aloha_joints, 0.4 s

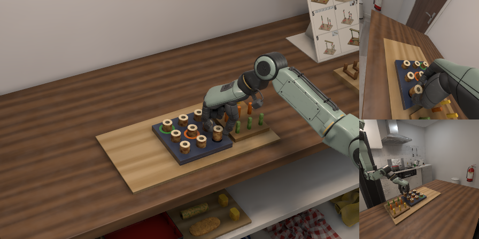R joints -13 1 107 18 -76 -30, 527 187 71, 0 0 -100, 72 69 0, 12, tips 19 33 149, 21 76 150, 8 53 80, -13 50 71. Torso joints 744. Camera -551 975 1174, 66 -41 -63, -50 -87 3
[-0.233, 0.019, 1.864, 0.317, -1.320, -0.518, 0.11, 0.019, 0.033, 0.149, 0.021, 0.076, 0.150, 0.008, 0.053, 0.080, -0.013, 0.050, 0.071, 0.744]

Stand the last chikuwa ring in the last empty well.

[-0.231, 0.016, 1.849, 0.320, -1.303, -0.526, 0.00, 0.020, 0.039, 0.148, 0.022, 0.070, 0.149, 0.008, 0.053, 0.081, -0.013, 0.050, 0.072, 0.744]
